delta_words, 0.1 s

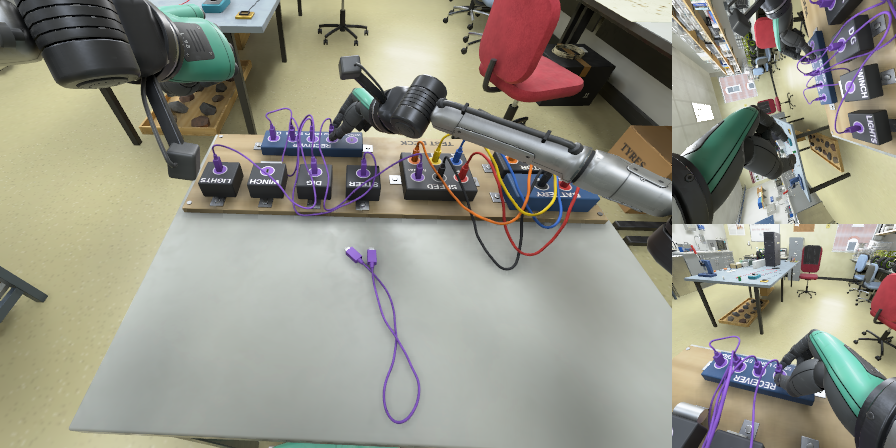R -3 341 521, -59 79 20, 12 -16 98, 1, tips 14 36 124, 15 60 127, 7 45 63, -10 43 56, -22 42 51. L -193 192 401, -56 57 60, -74 -3 -67, 13, tips 15 -27 124, 15 -67 125, 6 -44 74, -10 -40 66, -22 -39 60. Base. Head 0 40. Camera 399, 0 77 64, 100 0 0

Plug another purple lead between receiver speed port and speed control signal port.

R right 1 down 6 away 1 tipnear 3 cw 4 close 1t500513496i503484494m500500500r500500500l500500500 L down 1 away 1 tipaway 0 open 1t500500500i500500500m500500500r500500500l501500499 B500500500 E501500
